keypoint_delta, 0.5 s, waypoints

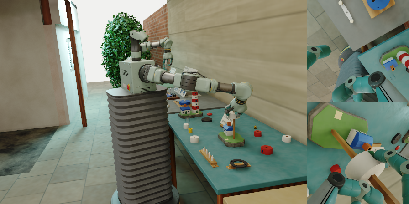R 451 459 1424, 1 77 64, 2 -64 77, 56, tips 0 26 104, 37 17 149, -37 17 149. L 122 256 2334, -1 100 0, 99 1 13, 77, tips 0 -27 105, 49 -28 147, -49 -28 146. Base. Camera 643, -2 23 97, 100 7 0

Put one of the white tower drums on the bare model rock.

R500630500500490510500509488t500500500i486497498m513497498 L500500500495500500504500501t500501498i500500500m500500500 B500500500
